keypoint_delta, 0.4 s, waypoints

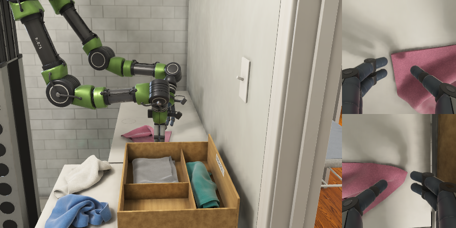R -37 550 1274, 0 100 4, 0 4 -100, 39, tips 0 -29 146, 12 28 147, -12 28 147. L -10 557 1486, -1 100 -3, -33 -3 -94, 39, tips 0 29 145, 12 -28 147, -12 -28 147. Base. Camera 602, 0 32 95, 100 -1 0

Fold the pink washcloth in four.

R496528501520499495484499501t500500500i500500500m500500500 L495521501504499494496500506i500500500m500499500 B500500500
